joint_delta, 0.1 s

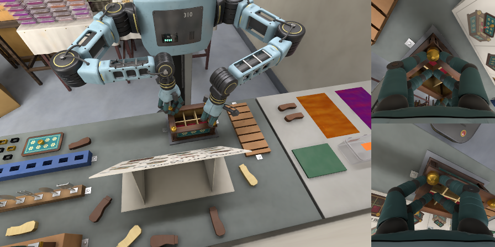R joints 80 41 -90 129 75 -87 -26, 351 -81 94, 9 4 -100, -42 91 0, 20, tips 18 -18 130, 19 18 130, -19 7 127, -19 -8 127. L joints 88 32 -95 101 -88 82 25, 436 66 94, -7 -7 -100, 71 -70 0, 20, tips 19 18 131, 19 -18 131, -19 -8 127, -19 8 127. Torso joints 670. Base. Camera 840 -119 691, -56 11 -82, 20 98 -1

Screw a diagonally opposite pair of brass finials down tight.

R478494520499485450858485t500506498i500489496m500500499r500500499 L502495499494507535140485t500493497i500512496m500500499r500500499 B500500500
